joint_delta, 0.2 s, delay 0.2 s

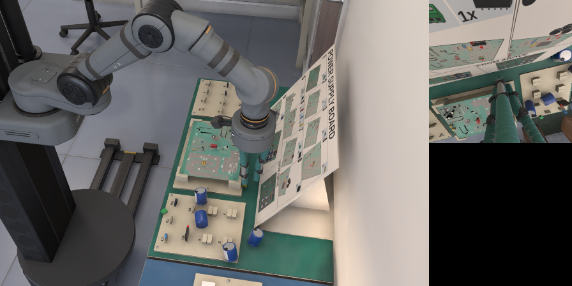R joints 13 -4 40 85 -17 64 -56, 629 -102 845, 0 0 -100, 49 -87 0, 22. Torso joints 670. Base. Camera 655 -861 1775, -10 67 -73, 99 15 0

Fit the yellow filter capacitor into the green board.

R499500508505505485506500 B500500500
